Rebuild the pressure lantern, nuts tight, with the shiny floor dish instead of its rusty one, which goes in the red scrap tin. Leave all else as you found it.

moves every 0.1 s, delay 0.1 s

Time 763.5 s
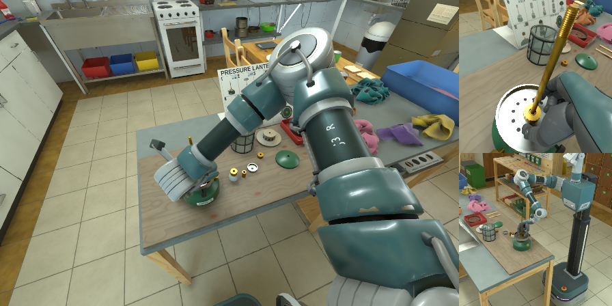C548 R471625340470591529570500571022t515521624i515573625m506544574r490540566l479539560e529535329 E480548

R501499504501442500500e595529490
R501499506501445500500i500501500e588532482
R500499505501452500500t500505500i500495500e566527480
R499499505501461501500i500491500e543518484
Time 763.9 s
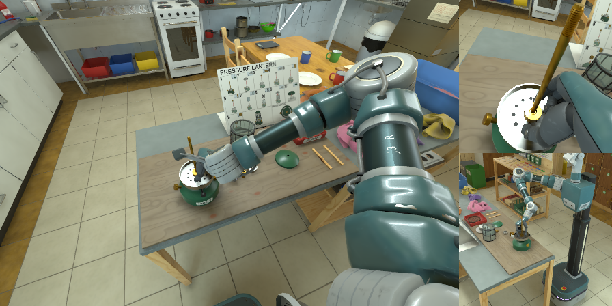C548 R470625340459591494486501599022t515521624i515573625m506544574r490540566l479539560e563542326 E480548

R498499503500475501500e521509491
R499499503500489501500t500504500i500499500
Rt500499500i500499500
Rt501507498i501493498m500500499r500500499l500500499
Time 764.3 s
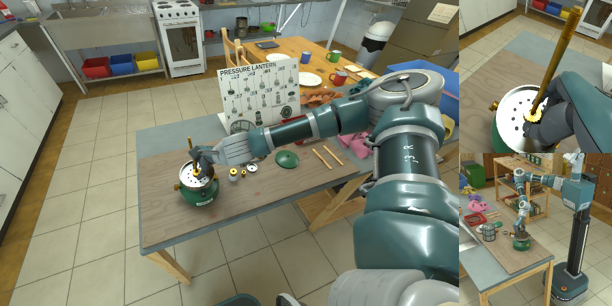C548 R470625341462591482457500590015t515526625i515568625m506544574r490540566l479539560e574547322 E480548

Rt501514496i502485496m500500497r500500497l500500497
Rt501519495i502482495
Ri502483495m500500497r500500497l501500497
Rm500500497r500500497l501501498
R499499499500503500500m500500497r500500497l501501498
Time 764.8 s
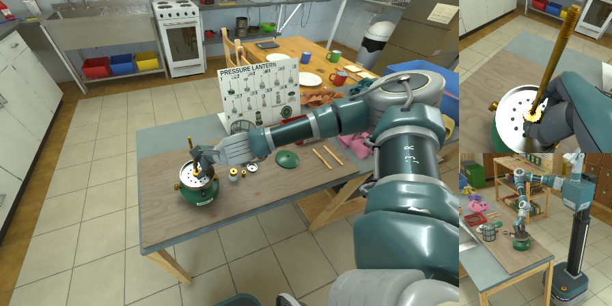C548 R470625341462591482457500590013t516527624i515565625m506544571r490540564l479539557e575547322 E480548

R500500498500513500500m500500497r500500497l500500498
R500500497500526500500m500500497r500500497l500500498
R500500495500541500500e478520512
R499500494500551500500m500500497r500501497l500501498
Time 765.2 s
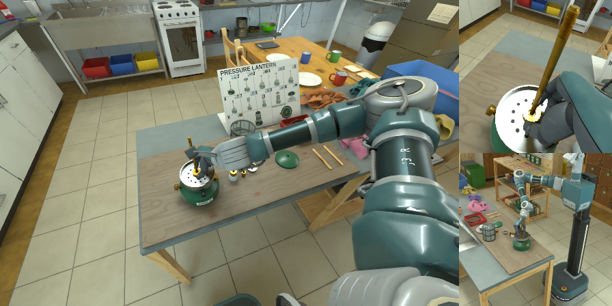C548 R470625341460591487468500595012t515527624i515564625m506544568r490540560l479540554e574551322 E480548

R498500493500557500500e439518522
R497500492500560500500e427519519
R496500492500561500500t504518495m500501498r500501499l500501499e417504513
R495501492500561499500e416483507
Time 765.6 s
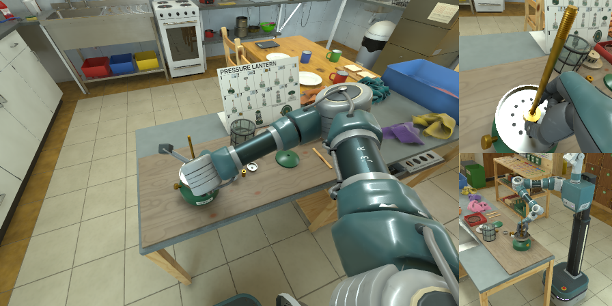C548 R470624341462590520549501587012t513527624i515564625m506544564r490541557l479541552e551558330 E480548

R495500493500561499500
R495500495500562499500t504516495r499501499
R495500496499562500500
R494500497499562500500
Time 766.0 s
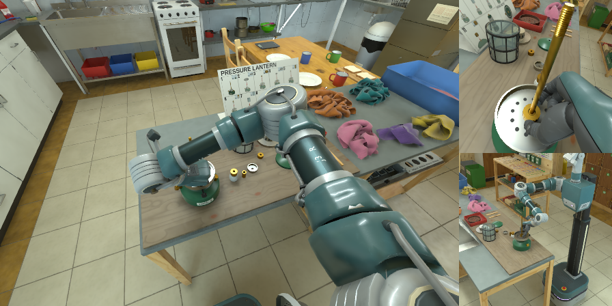C548 R471625340491590542598500519012t514528624i515565625m506545563r490542557l478542551e524560330 E480548

R494499499500561500500
R495499500500561501500
R496499502500561501500e480484495
R497500503500561501500e489486497
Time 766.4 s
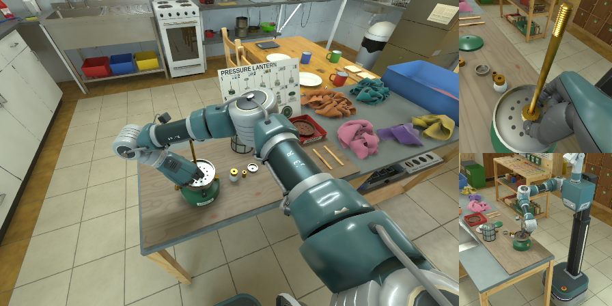C548 R470626339527590533578500437012t516528624i515564625m506545563r490542556l478542551e511559327 E480548

R498499504501561501500t502519495i502487496r500501499
R500499505500561502500
R501500505500561502500
R502500505500561501500
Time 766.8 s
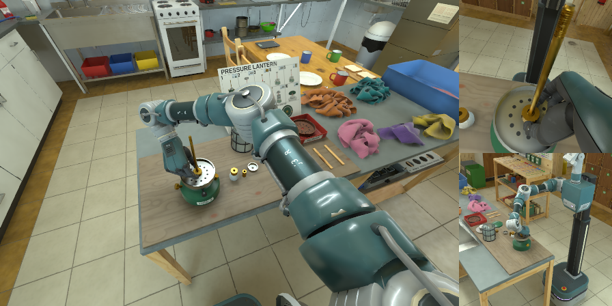C548 R470624340543590501502500400012t514527624i515564625m506545563r490543556l478542551e512557328 E480548

R503500504500561501500
R504500504500561501500
R505500502501561501500
R505500501501560501500t503513496i502487496
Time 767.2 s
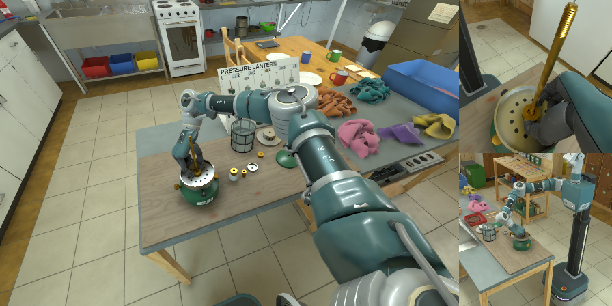C548 R469625341532590471433500426012t514528624i515564625m506545563r490543556l478542551e536558331 E480548

R504500499501551501500t501505499i501495499
R503500498500538501500t500499500i500501500
R501500498501521501500t500498500
R500500498501508501500t501498500i500501500
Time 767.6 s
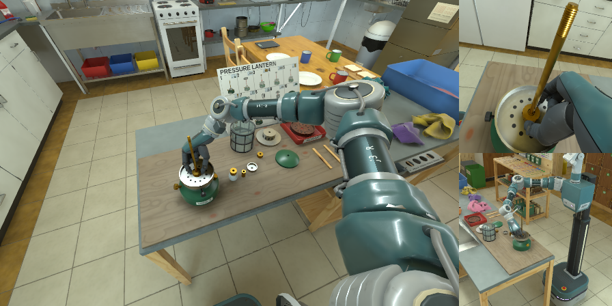C548 R469625342501590457400500499013t514527624i515566625m506545563r490543556l478542551e560554328 E480548

Rt501498500i500502500
Rt501496500i500505500m500500501r500500501l500500501
Rt501495500i500505500m500499505r500498504l501498503
Rm500500506r500499504l500499503
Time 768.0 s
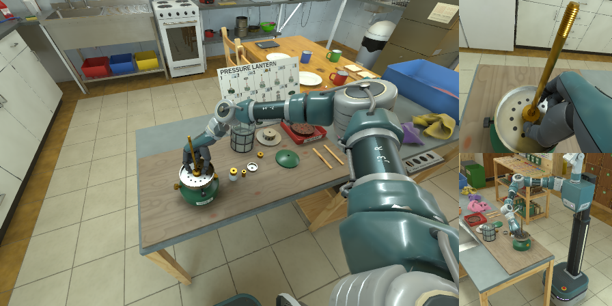C548 R470625342497591458400500507017t515524624i515568625m506545563r490543556l478542551e563554327 E480548

Rt500499500i500502500m500500506r500498506l501498505
R500500498m500500506r500499505l500499503
Rm500499505r500500504l500500503
Rr500500502l500500502
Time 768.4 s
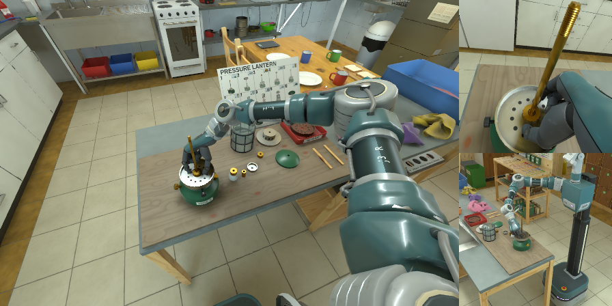C548 R470625341497591458400499507022t515521624i515572625m506544570r490540562l479539556e563554327 E480548

Rm500500502r500500502
Rt500500501
R499500499500495500500r500500502l501500501
R498500499500483499500
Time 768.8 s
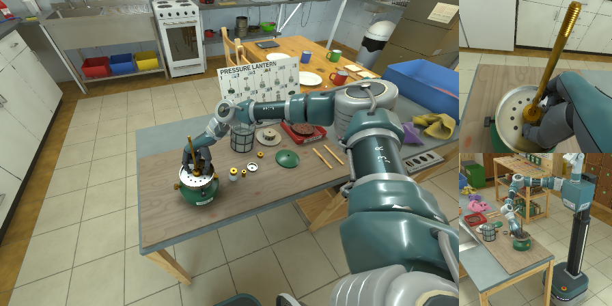C548 R470625341497591458400500506021t515522624i515572625m506544574r490540565l478539558e563554327 E480548

R497500499500468499500t500499500
R495500498500453499500t499499500
R494500496500443500500t499499500
R494500494500439500500
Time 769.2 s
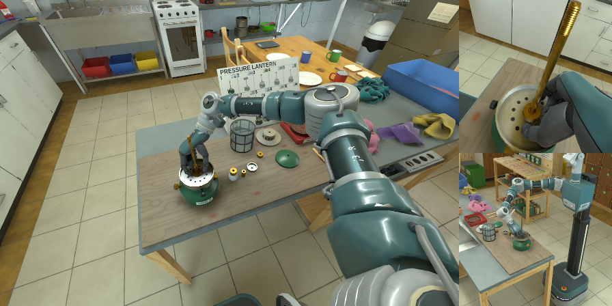C548 R470625342519591462410500457022t516521625i515572625m506544574r490541566l479540559e550557330 E480548

R496500493500438500500t498499500
R498500492500438499500
R498500492501438499500t497499500
R499499492501438499500
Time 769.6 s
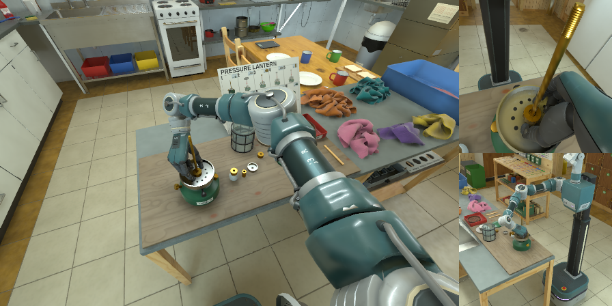C548 R470625340540591489475500403022t517521625i515572625m506544574r490541566l479540559e521560330 E480548

R500499492500438499500t497500499e469486491
R501500493500438498500t497500499e479482494
R502500494501438499500e490480497
R503500495501438499500t501500500e500477499
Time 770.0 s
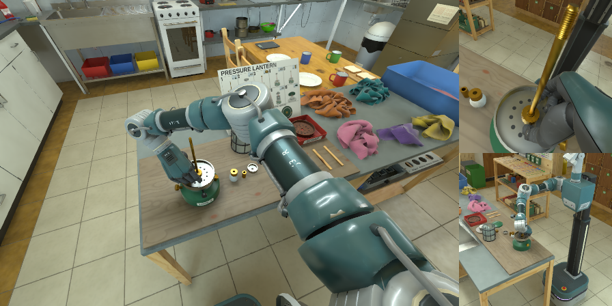C548 R470626339536591520548500413022t514521624i515572625m506544574r490541566l479540559e509555327 E480548

R504499496500439499500
R505499497500439499500t502505500i501494499m500500499r500500499
R505499499500439499500t501511498i501489498m500500497r500500497l500500497
R505500500500439499500t500500501i499501500m500500501r500499500l500500501
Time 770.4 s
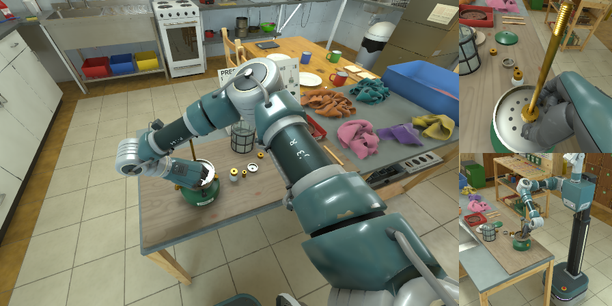C548 R471626339503591542600500492018t515523624i516569625m506544573r490541566l479540559e511545327 E480548

R505500501500440499500t500496501i499505501r500500501e542484506
R504499502500440500500t499494501i499507501m500500502l500500502e552486505
R503499503500439500500t499496500i500502500e562488502
R502499503500439500500e579500499
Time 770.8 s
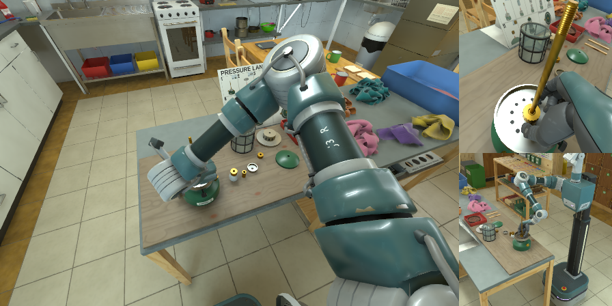C548 R471626340473591533578500563020t516522625i515572625m506544574r490540566l479539560e527537329 E480548

R502500504500441500500t499499500e592520493
R501500505501444500500t500501500e592528486
R500500506501448500500t500504500i500498500e578530480
R500500505501456500500t500505500i500496500e555524481
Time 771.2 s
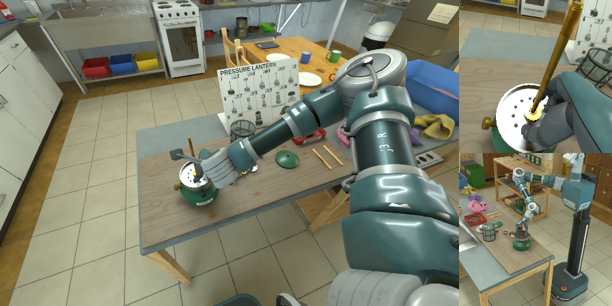C548 R470626340458591501505501600023t516520624i515572625m507544574r490540566l479539560e560541327 E480548

R499500504501467501500t499505500e531514487
R499499503500482501500t498504500i500496500e516507493
Rt499504500i500496500
R500500501500500501500t500504500i500496500
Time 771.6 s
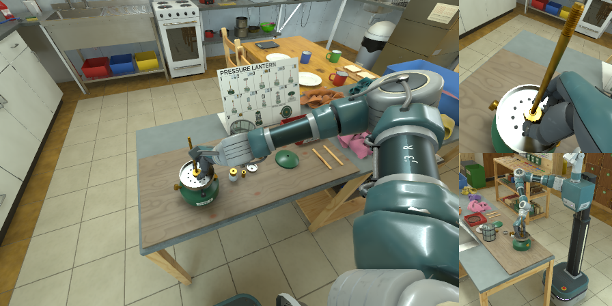C548 R470626341462591482457500590015t516526625i515568625m507544574r490540566l479539560e574547322 E480548

R500500500t500502500i500499500
Rt500509497i501493498m500500498r500500498l500500499
Rt501516495i502487496m500500497r500500497l500500497
Rt501519494i502483495m500500497l501500497
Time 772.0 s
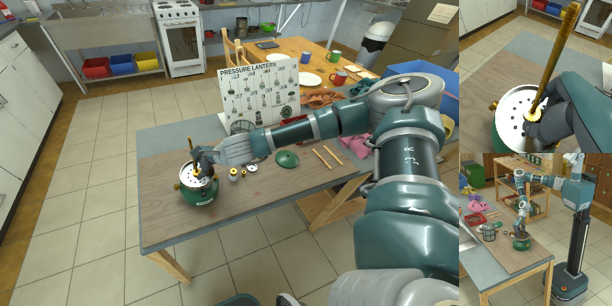C548 R470626341462591482457500590013t516527624i516566625m507544573r490540565l479540559e575548321 E480548

Rm500500497r500500497
R500500499500508500500m500500497r500500497l501501498
R500499498500520500500m500500497l500500498e496511503
R500500496500533500500m500500497r500500497l500500498
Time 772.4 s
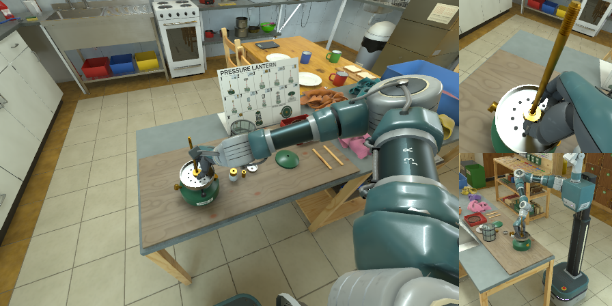C548 R470626341460590485464500593012t516527624i515565625m507544569r490540562l479540556e575549322 E480548

R500500495500544500500t501516495i502487496m500500497l500500498e468517516
R500500494500552500500t500511497i501492498m500500497r500501497l500501498e450516520
R498500493500558500500t500513497i501490497m500500497l500501498
R497500492500561500500t501515496i502488497m500500497r500501498l500501498e423516517
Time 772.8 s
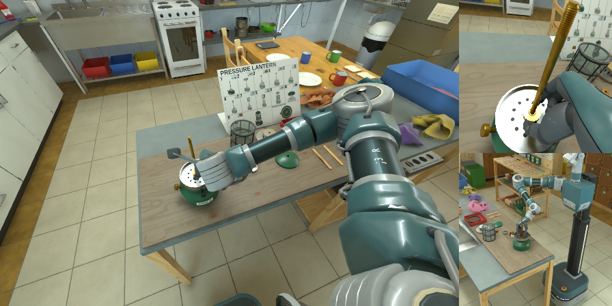C548 R471626341459590511527501596013t516527624i515566625m507544566r490541559l479541553e563555327 E480548

R496500492500561499500t501517496i502486496m500501498r500501498l500501498e417497511
R496500493500561499500t502518495i503483495
R495500494499562499500m500501499r499501499
R496500495499562500500r499501499
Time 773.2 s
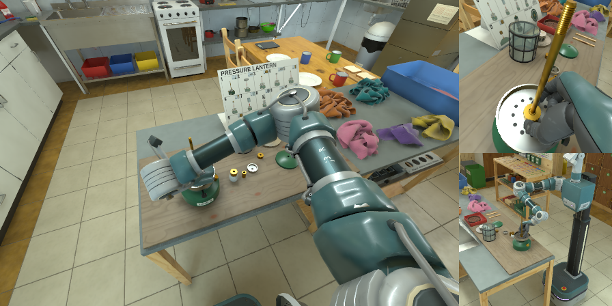C548 R471626340481590539591501542012t515529624i516567625m507545563r490542556l478542551e533559331 E480548

R495500497499561500500
R495500498500561500500
R495500499499562500500
R496500501499561500500
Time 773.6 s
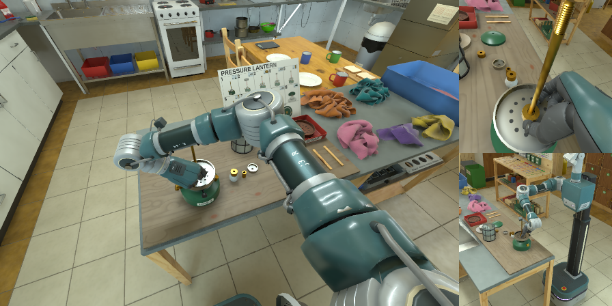C548 R470626339518590539590500457012t516528624i517565625m507545563r490542556l478542551e515560328 E480548

R497500502500561501500e482486496
R498500503500561501500
R499500505501561501500i500486495r500501500
R500500505500561501500e525511507
